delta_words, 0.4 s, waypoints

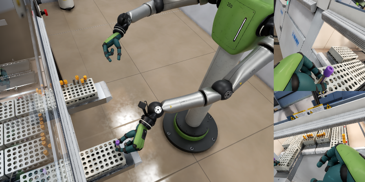R -81 633 732, 28 55 -79, -94 0 -33, 16, tips 15 25 124, 15 69 126, 6 43 74, -10 40 66, -22 39 60. L -38 760 326, -87 47 -17, -19 1 98, 0, tips 15 -36 125, 16 -58 126, 6 -44 68, -10 -41 61, -21 -40 55. Camera 1688, 4 77 64, 100 -5 0

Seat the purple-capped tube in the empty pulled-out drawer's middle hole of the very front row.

R right 0 open 1t500500500i500500499m500500500r500500500l500500500 L down 2 tipaway 1 open 1t501494498i501506498m500500500r500500500l500500500
